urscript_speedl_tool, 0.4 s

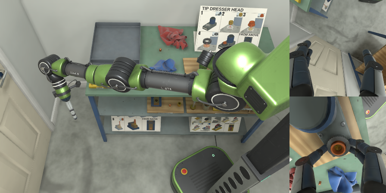R 354 1294 958, 0 100 0, -35 0 -94, 49, tips 0 -33 145, 12 33 146, -12 33 147. L -356 1081 617, 0 100 0, 47 0 -88, 126, tips 0 75 145, 12 -74 147, -12 -74 147. Base. Camera 1369, 0 85 52, 100 0 0

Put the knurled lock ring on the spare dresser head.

speedl(in_tool([-0.001, -0.001, 0.001, -0.01, 0.00, 0.00]), a=5) # right
rq_move(152) # right
set_thumb([0.000, -0.049, 0.010]) # right
set_index([0.000, 0.045, 0.008]) # right
set_middle([0.000, 0.043, 0.008]) # right
speedl(in_tool([0.000, 0.000, 0.000, 0.00, 0.00, 0.00]), a=5) # left
rq_move(0) # left
set_thumb([0.000, 0.000, 0.000]) # left
set_index([0.000, 0.000, 0.000]) # left
set_middle([0.000, 0.000, 0.000]) # left
set_base([0.000, 0.000, 0.000])
